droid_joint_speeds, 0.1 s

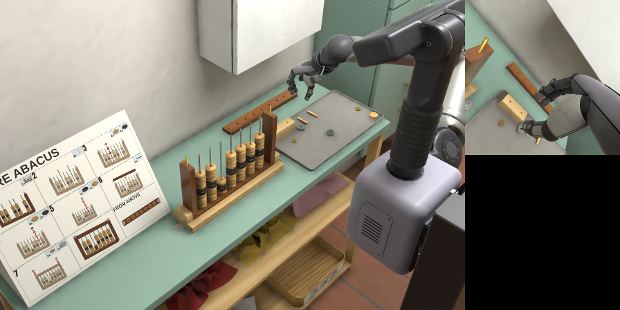R joints 140 71 48 116 -100 -61 46, 497 -242 213, 0 1 -100, 100 0 0, 33, tips 12 17 104, 20 62 105, 5 62 106, -8 34 55. Torso joints 722. Base. Camera -266 753 1086, 54 -52 -66, -69 -72 0

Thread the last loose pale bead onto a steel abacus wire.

[0.07, 0.70, -0.19, -0.14, -0.13, 0.04, -0.75, 0.60, 0.000, 0.000, 0.000, 0.000, 0.000, 0.000, 0.000, 0.000, 0.000, 0.000, 0.000, 0.000, 0.000, 0.000, 0.000, 0.00]
